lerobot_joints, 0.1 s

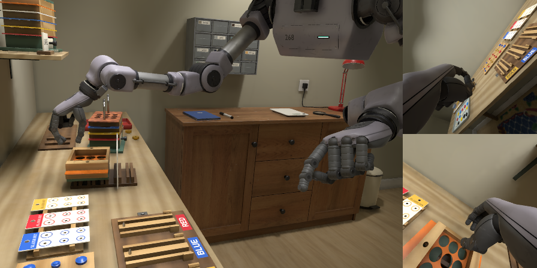R joints 43 -1 52 -15 -61 23, 711 -291 131, 0 0 -100, 94 -34 0, 28, tips 15 24 125, 23 71 126, 5 64 124, -11 40 66, -27 38 59. L joints -15 27 124 2 -48 3, 472 388 185, 43 30 -85, -90 25 -36, 0, tips 32 -78 94, 26 -110 121, 5 -40 64, -11 -38 59, -27 -36 54. Torso joints 579. Base. Camera 926 629 396, -58 -78 -26, -81 58 5
{"right_j1.pos": 43.3, "right_j2.pos": -1.3, "right_j3.pos": 52.4, "right_j4.pos": -14.7, "right_j5.pos": -61.2, "right_j6.pos": 23.4, "right_grip.pos": 29, "right_thumb_x.pos": 14.8, "right_thumb_y.pos": 24.4, "right_thumb_z.pos": 124.8, "right_index_x.pos": 22.6, "right_index_y.pos": 70.5, "right_index_z.pos": 126.4, "right_middle_x.pos": 5.0, "right_middle_y.pos": 63.9, "right_middle_z.pos": 123.9, "right_ring_x.pos": -11.3, "right_ring_y.pos": 40.3, "right_ring_z.pos": 66.2, "right_little_x.pos": -27.1, "right_little_y.pos": 37.7, "right_little_z.pos": 59.1, "left_j1.pos": -14.9, "left_j2.pos": 27.4, "left_j3.pos": 123.9, "left_j4.pos": 2.2, "left_j5.pos": -47.7, "left_j6.pos": 2.6, "left_grip.pos": 0, "left_thumb_x.pos": 32.4, "left_thumb_y.pos": -78.2, "left_thumb_z.pos": 94.0, "left_index_x.pos": 26.5, "left_index_y.pos": -110.1, "left_index_z.pos": 121.2, "left_middle_x.pos": 5.0, "left_middle_y.pos": -40.1, "left_middle_z.pos": 64.2, "left_ring_x.pos": -11.2, "left_ring_y.pos": -37.7, "left_ring_z.pos": 58.9, "left_little_x.pos": -26.8, "left_little_y.pos": -36.0, "left_little_z.pos": 54.4, "t1.pos": 578.7, "forward.pos": 0.0, "left.pos": 0.0, "turn_left.pos": 0.0}

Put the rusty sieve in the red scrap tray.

{"right_j1.pos": 43.3, "right_j2.pos": -1.3, "right_j3.pos": 52.4, "right_j4.pos": -14.7, "right_j5.pos": -61.2, "right_j6.pos": 23.4, "right_grip.pos": 60, "right_thumb_x.pos": 14.8, "right_thumb_y.pos": -7.6, "right_thumb_z.pos": 123.8, "right_index_x.pos": 25.6, "right_index_y.pos": 101.5, "right_index_z.pos": 125.4, "right_middle_x.pos": 5.0, "right_middle_y.pos": 41.9, "right_middle_z.pos": 83.9, "right_ring_x.pos": -11.4, "right_ring_y.pos": 40.3, "right_ring_z.pos": 66.3, "right_little_x.pos": -27.3, "right_little_y.pos": 37.8, "right_little_z.pos": 59.3, "left_j1.pos": -14.9, "left_j2.pos": 27.4, "left_j3.pos": 123.9, "left_j4.pos": 2.2, "left_j5.pos": -47.7, "left_j6.pos": 2.6, "left_grip.pos": 0, "left_thumb_x.pos": 32.3, "left_thumb_y.pos": -78.2, "left_thumb_z.pos": 94.0, "left_index_x.pos": 26.7, "left_index_y.pos": -109.6, "left_index_z.pos": 121.0, "left_middle_x.pos": 5.0, "left_middle_y.pos": -39.9, "left_middle_z.pos": 65.0, "left_ring_x.pos": -10.8, "left_ring_y.pos": -37.7, "left_ring_z.pos": 58.9, "left_little_x.pos": -26.9, "left_little_y.pos": -36.0, "left_little_z.pos": 54.3, "t1.pos": 578.6, "forward.pos": -0.1, "left.pos": -0.1, "turn_left.pos": 0.0}
